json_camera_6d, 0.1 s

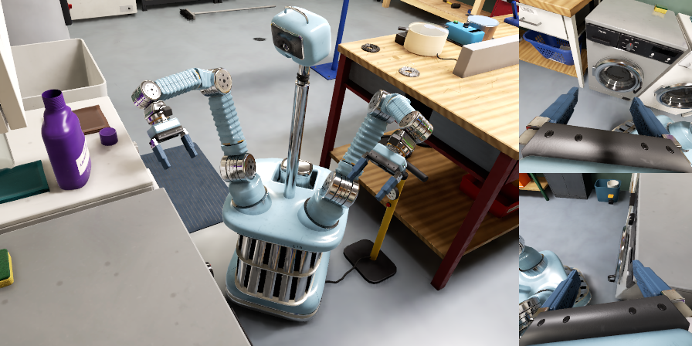R -247 -43 1259, 46 89 0, -67 35 -65, 94. L 303 37 1160, -66 75 -3, -62 -51 59, 94. Camera 845, 6 -77 -63
{"right": {"position": [-0.247, -0.043, 1.259], "rotation": [0.581, -0.302, -0.756, -0.669, 0.353, -0.654], "gripper": 0.094}, "left": {"position": [0.303, 0.037, 1.160], "rotation": [-0.432, -0.408, -0.805, -0.620, -0.514, 0.593], "gripper": 0.094}}

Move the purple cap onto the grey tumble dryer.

{"right": {"position": [-0.272, -0.057, 1.273], "rotation": [0.498, -0.221, -0.839, -0.783, 0.301, -0.544], "gripper": 0.094}, "left": {"position": [0.303, 0.037, 1.160], "rotation": [-0.431, -0.408, -0.805, -0.620, -0.514, 0.593], "gripper": 0.094}}
